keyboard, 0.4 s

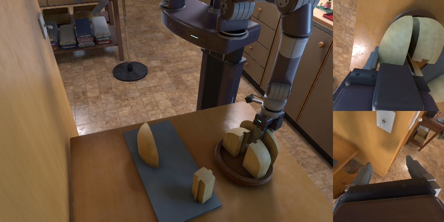R -362 407 1202, -63 55 -55, -77 -32 56, 94. L 366 700 668, 3 100 2, -86 4 -52, 50. Base. Camera 816, 0 65 76, 100 -1 0

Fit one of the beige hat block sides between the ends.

L> a17 f10 s9 x14
